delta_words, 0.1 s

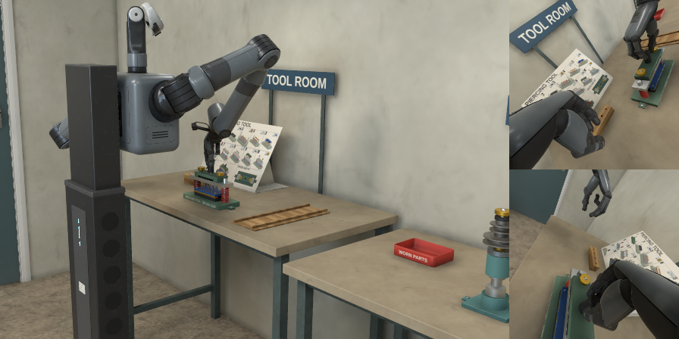R -166 434 2232, 0 100 0, -20 0 98, 17, tips 16 26 123, 25 59 126, 6 60 124, -13 40 60. L -372 377 2446, 0 100 0, -98 0 -21, 18, tips 17 -29 124, 25 -64 125, 6 -64 125, -13 -40 67. Base. Camera 1393, 0 20 98, 100 -1 0

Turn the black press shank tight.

R right 1 away 1 cw 29 close 15t502513497i499490497m500494497r500500498 L right 0 close 1t500501500i500500500m500500500r500500500 B500500500
